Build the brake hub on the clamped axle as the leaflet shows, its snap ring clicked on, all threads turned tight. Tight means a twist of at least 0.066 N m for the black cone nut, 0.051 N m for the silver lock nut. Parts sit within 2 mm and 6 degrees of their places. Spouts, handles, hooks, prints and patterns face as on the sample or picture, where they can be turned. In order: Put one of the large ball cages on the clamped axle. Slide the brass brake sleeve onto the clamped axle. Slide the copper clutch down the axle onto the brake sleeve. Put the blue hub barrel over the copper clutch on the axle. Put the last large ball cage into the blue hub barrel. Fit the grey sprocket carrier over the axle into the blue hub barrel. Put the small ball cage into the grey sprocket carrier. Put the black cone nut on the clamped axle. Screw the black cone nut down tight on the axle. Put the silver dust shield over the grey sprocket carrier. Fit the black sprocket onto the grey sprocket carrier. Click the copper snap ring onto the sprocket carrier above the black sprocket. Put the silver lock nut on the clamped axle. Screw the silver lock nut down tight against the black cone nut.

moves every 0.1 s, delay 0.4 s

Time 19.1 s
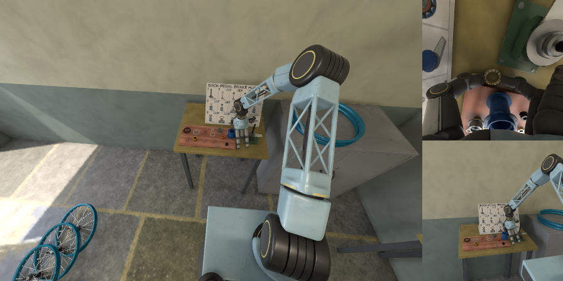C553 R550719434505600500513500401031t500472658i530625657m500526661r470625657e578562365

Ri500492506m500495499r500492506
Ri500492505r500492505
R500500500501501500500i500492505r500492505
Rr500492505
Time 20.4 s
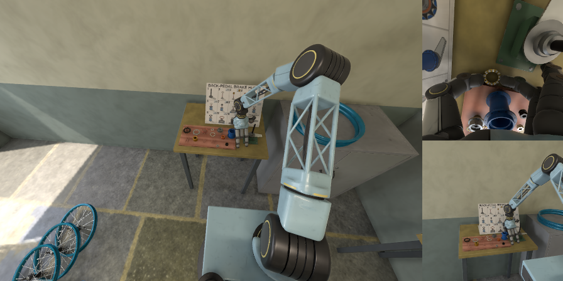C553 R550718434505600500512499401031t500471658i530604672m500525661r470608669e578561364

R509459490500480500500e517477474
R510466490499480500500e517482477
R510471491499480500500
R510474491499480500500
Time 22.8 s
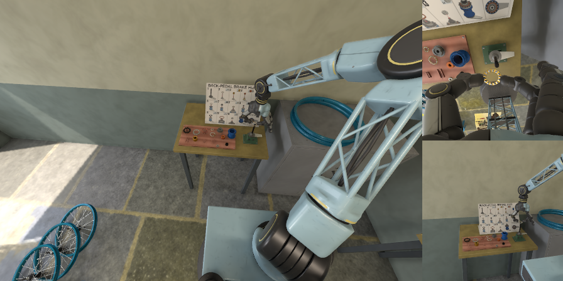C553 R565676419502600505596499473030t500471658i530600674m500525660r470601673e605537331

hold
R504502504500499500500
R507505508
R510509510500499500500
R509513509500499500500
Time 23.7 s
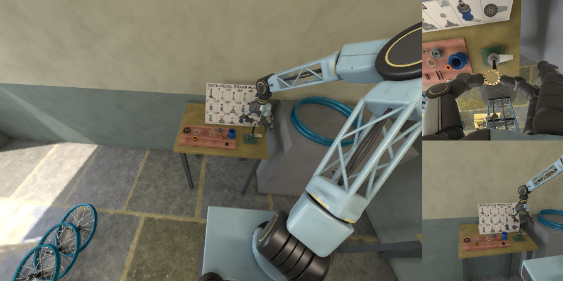C553 R568678421502600505597499474030t500471658i530600674m500525660r470601673e607541334

R500537500
R500529500
R500519500
R500513499
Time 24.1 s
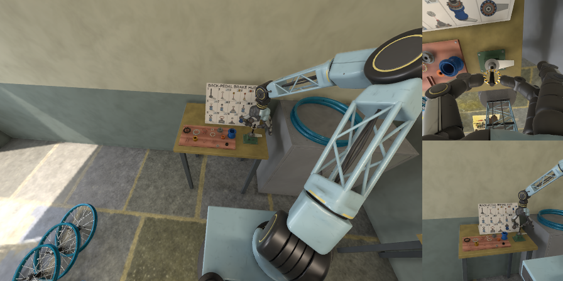C553 R569689423502600505597499474030t500471658i530600674m500525660r470601673e608546339

R500509500500500500500
R500508500
Re496501503
hold
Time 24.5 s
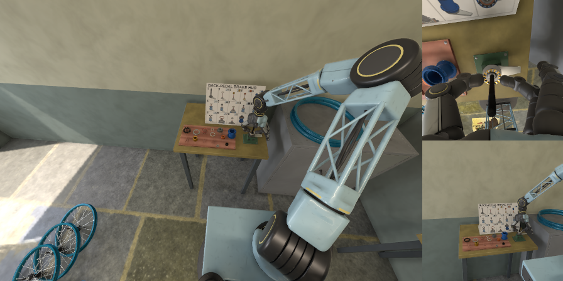C553 R569702423502600505597499474030t500471658i530600674m500525660r470601673e609553345

hold
hold
R500500500
Rt500502499m500497499
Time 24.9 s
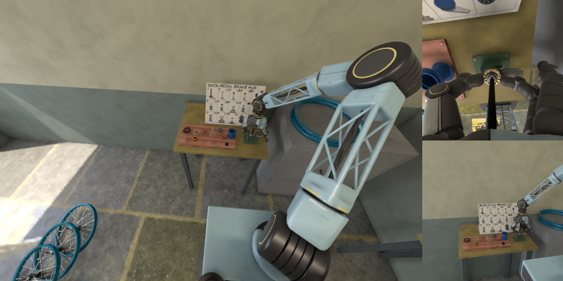C553 R569705422502600505597499474030t500471658i530600674m500525660r470601673e608555347

Rt500499500m500499500
Rm500501500
hold
Rt500498500i500503498m500503500r500503498
Ri500513492m500503500r500513492
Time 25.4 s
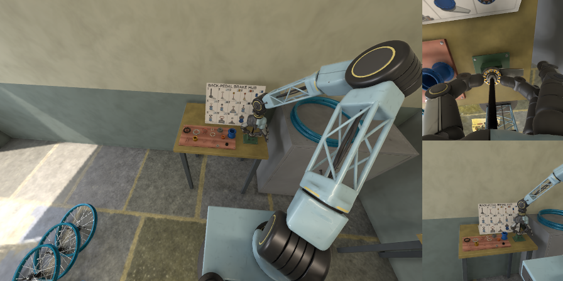C553 R569705423502600505597499474031t500471658i530600674m500525660r470601673e607554347

Rt500499500i500516490r500515490
Ri500518488r500514491
Ri500513491r500510493
Ri500508493r500508494
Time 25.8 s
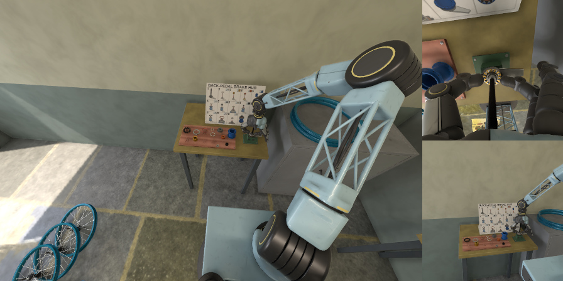C553 R569705423502600505597499474032t500470658i530600674m500526660r470601673e607554347

Rr500506495
Ri500504497
hold
R500499500
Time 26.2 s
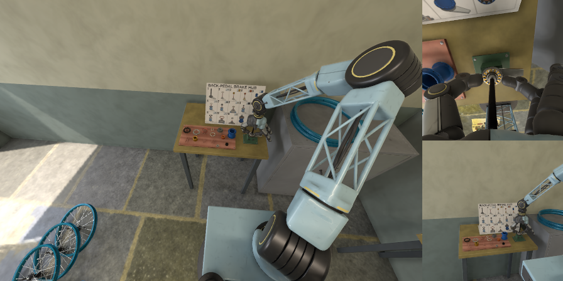C553 R569705423502600505597499474036t500469658i530621661m500528661r470618662e607554347

R500493500i500502498
R500484500
R500469499
R500457499
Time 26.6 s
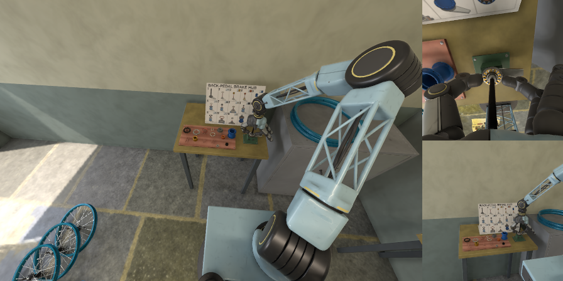C553 R569705423502600505597499474036t500469658i530623658m500528661r470624658e607554347

R500447500
R499443500
R495445499500500500500
R488451498501499500500t500502500m500498500e488474478
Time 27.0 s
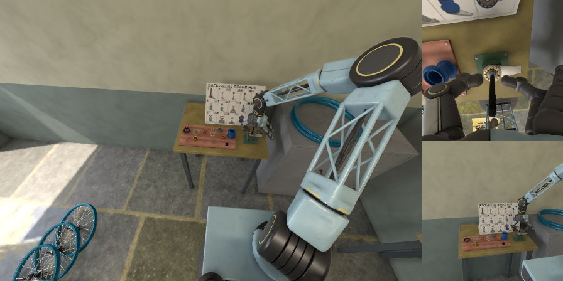C553 R569699422502600505597499474036t500469658i530625656m500528661r470624657e608551344

R475465497504499499500t500502499i500499501m500497498e479476485
R460480497506498498500t500501500m500499500
R449499495508498498500t500501500
R445511495509498498500
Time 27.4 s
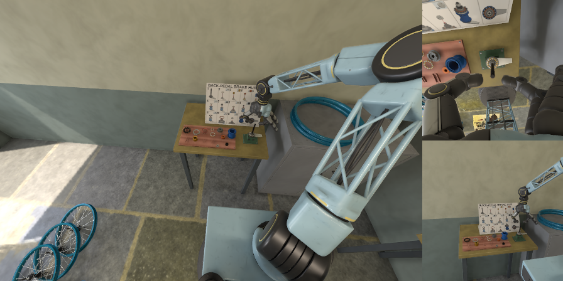C553 R568677423502600506597499474036t500469658i530625656m500528661r470624657e607540333

R444519494509498498500
R443521494509498498500e462498516
R444522494509498499500e473506520
R446522494509498499500e481513524
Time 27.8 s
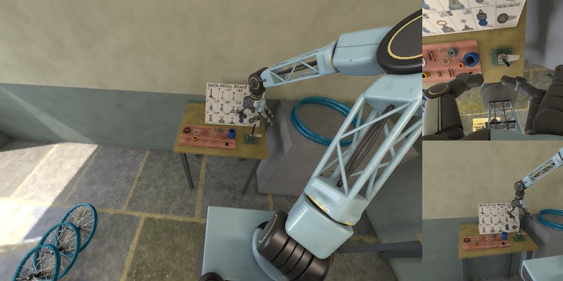C553 R555668422504599513597499476033t500470658i530624657m500527660r470624657e597532329

R446522494509498499500e475513524
R446522494509499498500e463510522
R445521494510499498500e455509521
R445521494510498499500e454511522
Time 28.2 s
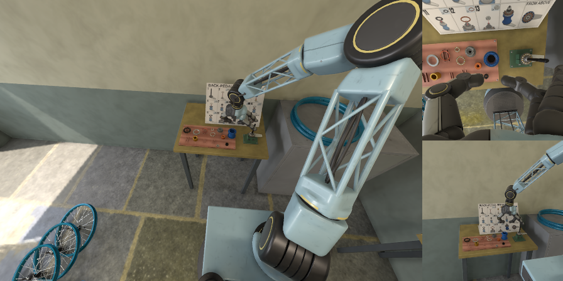C553 R533676420507596526598499479033t500471658i530624657m500527660r470624657e583531336

R446522494510498499500e455516523
R446523495509498499500
R445522495509498498500
R447522495509499499500
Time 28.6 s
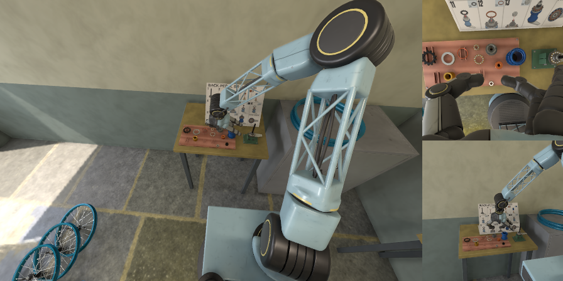C553 R511684418508592538598499481033t500471658i530624657m500527660r470624657e570536345

R453521496509499499500
R463521498507499499500
R477517501505499499500
R489514502
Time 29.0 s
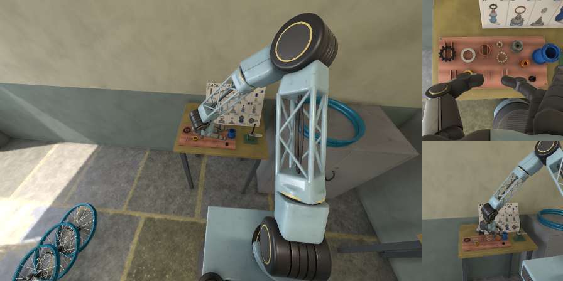C553 R489693416509587549599500484033t500471658i530624657m500527660r470624657e552544354

R497507502
hold
hold
R501500500
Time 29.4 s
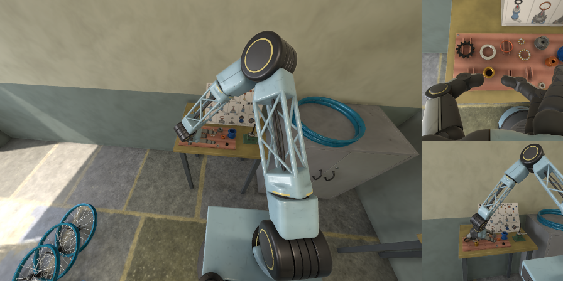C553 R474702415509581557599499485033t500471658i530624657m500527660r470624657e538554361

hold
hold
hold
hold
hold
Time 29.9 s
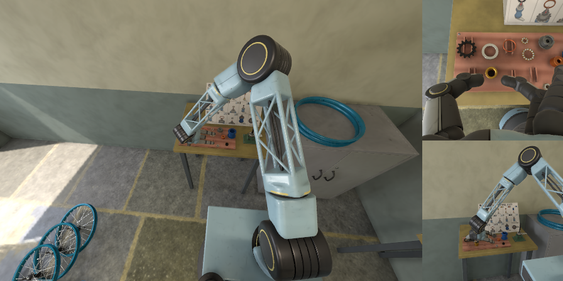C553 R473703416509581558599500485033t500471658i530624657m500527660r470624657e536556362

R500505503
R500511506
R500517509
R501519509
R501516507
R500510505
R500504502
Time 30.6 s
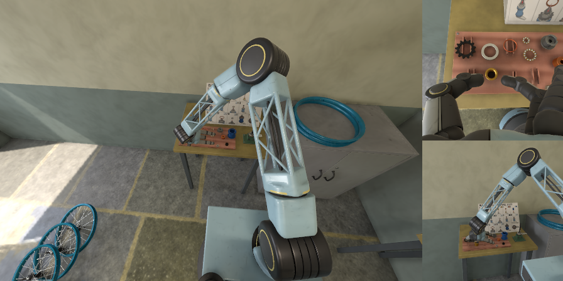C553 R473706417509581558599499485033t500471658i530624657m500527660r470624657e536557364

hold
hold
Rt500501500m500498500
Rt500505500m500495500
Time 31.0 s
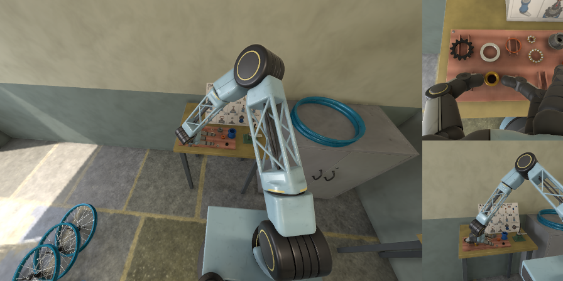C553 R473712420509581558599500485033t500471658i530624657m500527660r470624657e535563367

Rm500495500
Rm500495500
Rt500503500m500495500
Rt500498499m500499499
Rt500501498i500498501m500496497r500499501
